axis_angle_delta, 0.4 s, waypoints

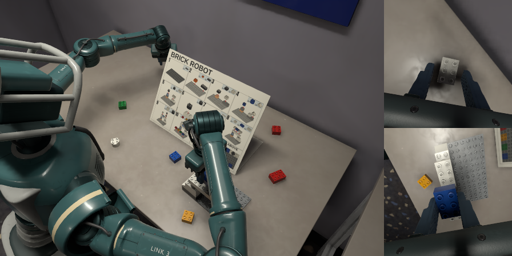R 351 -258 168, -1 1 -100, 99 11 0, 31. L 678 383 52, 27 29 -92, 74 -67 1, 46. Base. Camera 48 -581 856, 42 52 -74, 77 -64 -2

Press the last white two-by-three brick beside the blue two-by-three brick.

right position: 0.3 -1.3 -1.4; rotation: -0.92 0.22 0.31 0.4; gripper: 2.1
left position: 0.0 0.0 0.0
